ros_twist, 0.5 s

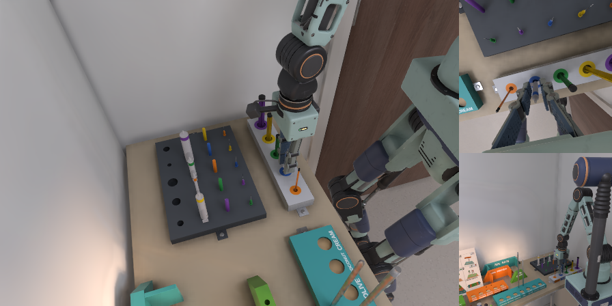R 393 9 44, 1 0 -100, 18 -98 0, 21. Base. Camera 538 466 608, -1 -67 -75, -99 9 -6

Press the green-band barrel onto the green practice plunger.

twist: {linear: {x: 0.000, y: 0.000, z: 0.029}, angular: {x: 0.00, y: 0.00, z: 0.00}}
gripper: {position: 0.028}
cmd_vel: {linear: {x: 0.000, y: 0.000}, angular: {z: 0.000}}
